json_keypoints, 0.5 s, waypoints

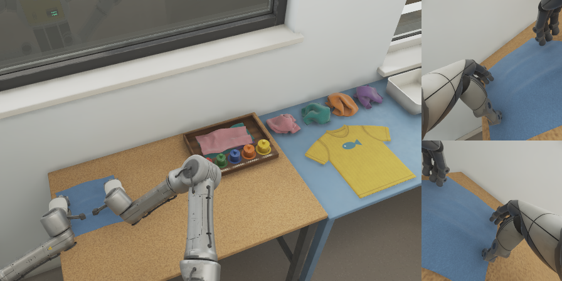R 715 -88 23, 20 0 -98, 98 1 20, 73, tips 12 7 132, 25 96 135, 7 97 135, -11 97 131. L 710 97 23, 20 1 -98, -98 -1 -20, 78, tips 11 -2 131, 25 -96 135, 6 -97 135, -12 -97 132. Base. Camera -284 -140 1338, 64 -24 -73, -37 -93 -2
{"right": {"points": [691.0, -87.5, 140.9, 669.1, -88.1, 14.1, 760.4, -87.0, 32.5], "thumb": [11.6, 7.1, 132.5], "index": [25.1, 96.4, 135.2], "middle": [6.6, 96.5, 135.2], "ring": [-11.3, 97.3, 131.5]}, "left": {"points": [686.7, 96.6, 140.7, 662.0, 96.5, 13.4, 758.5, 97.9, 32.7], "thumb": [10.8, -1.8, 131.3], "index": [24.7, -96.4, 135.0], "middle": [6.4, -96.6, 135.2], "ring": [-11.8, -97.3, 131.6]}, "base": [0.0, 0.0, 0.000]}

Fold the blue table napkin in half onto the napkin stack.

{"right": {"points": [693.4, -88.0, 143.5, 676.0, -87.9, 18.3, 754.6, -87.1, 32.9], "thumb": [12.5, 13.7, 134.1], "index": [25.0, 86.8, 135.2], "middle": [6.6, 87.6, 135.2], "ring": [-11.3, 88.6, 131.5]}, "left": {"points": [689.2, 96.9, 143.2, 669.9, 97.2, 17.6, 752.2, 97.6, 32.8], "thumb": [12.1, -9.6, 133.4], "index": [24.7, -85.7, 135.0], "middle": [6.4, -87.6, 135.2], "ring": [-11.7, -89.6, 131.6]}, "base": [0.0, 0.1, 0.000]}
